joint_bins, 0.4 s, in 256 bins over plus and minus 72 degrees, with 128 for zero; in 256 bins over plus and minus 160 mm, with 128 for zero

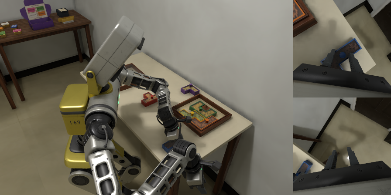R joints 61 75 -53 124 -111 88 56, 430 -330 148, 40 -8 -91, -20 -98 0, 33. L joints 64 11 -81 109 -138 96 76, 406 -43 49, 42 -10 -90, -24 -97 0, 44. Torso joints 341. Base. Camera 208 -778 917, 3 79 -61, 100 -4 -1

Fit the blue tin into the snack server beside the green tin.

128 128 128 128 128 128 128 76 128 128 128 128 128 128 128 9 128 128 128 128
